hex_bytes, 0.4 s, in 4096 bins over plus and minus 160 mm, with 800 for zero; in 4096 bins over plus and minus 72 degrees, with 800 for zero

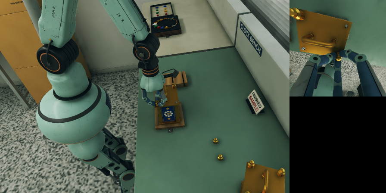R -57 611 637, -1 100 0, -31 -1 -95, 10, tips 0 -12 146, 16 4 146, -8 5 145. Base. Camera 755, -11 66 74, 99 17 0

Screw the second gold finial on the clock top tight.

7EC7F68048027F87BEFFF80070189A97A88C9096E78BF8E9800800800
